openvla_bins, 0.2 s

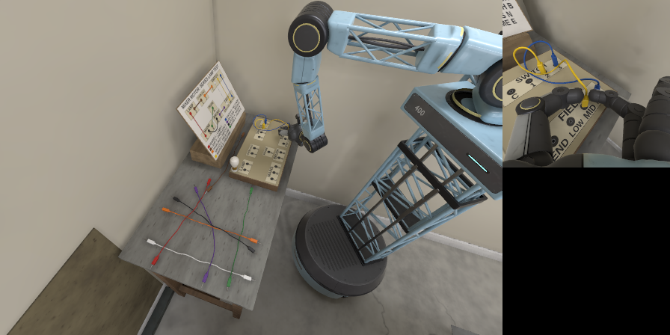R 203 -222 1254, -30 -38 87, 94 -26 21, 7, tips 0 -16 158, 30 123 159, 0 14 160, -30 124 157. Base. Camera 1732, 6 -61 -79

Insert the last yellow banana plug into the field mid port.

128 128 128 128 128 128 0 128 130 128 128 128 128 128 125 128 128 128 128 128 128 128
